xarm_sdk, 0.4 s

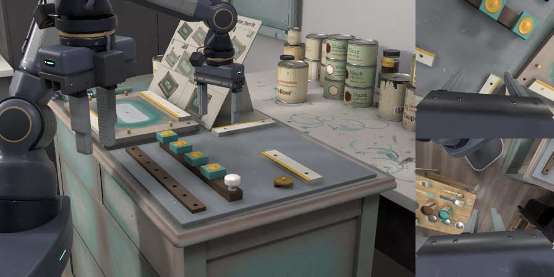R 353 -184 237, 0 0 -100, 50 86 0, 26. L 430 426 79, -1 0 -100, -86 52 0, 84. Base. Camera 587 -814 480, -14 93 -35, 99 14 -1
right.set_servo_cartesian([353.1, -184.1, 237.2, -179.7, -0.1, 149.8])
right.set_gripper_position(203)
left.set_servo_cartesian([429.7, 426.4, 79.0, 179.7, -0.2, -121.2])
left.set_gripper_position(648)
base.move(0.0, 0.0, 0.0)

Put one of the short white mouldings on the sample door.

right.set_servo_cartesian([353.1, -183.5, 237.3, -179.7, -0.2, 149.8])
left.set_servo_cartesian([487.4, 479.1, 77.7, 179.9, 0.2, -138.4])
base.move(0.0, -0.1, 0.0)
